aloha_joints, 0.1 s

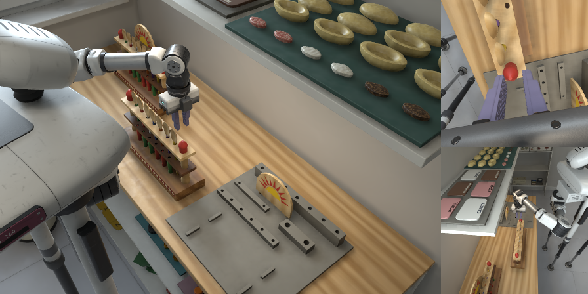R joints -74 105 69 127 65 97 45, 583 40 279, 0 0 -100, 98 -21 0, 22. Torso joints 676. Base. Camera -81 -675 1101, 55 47 -69, 65 -76 0
[-1.295, 1.835, 1.196, 2.222, 1.133, 1.695, 0.780, 0.20, 0.676, 0.000, 0.000, 0.000]

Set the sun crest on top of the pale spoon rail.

[-1.136, 1.869, 1.260, 2.182, 1.151, 1.642, 0.676, 0.23, 0.676, 0.000, 0.000, 0.000]
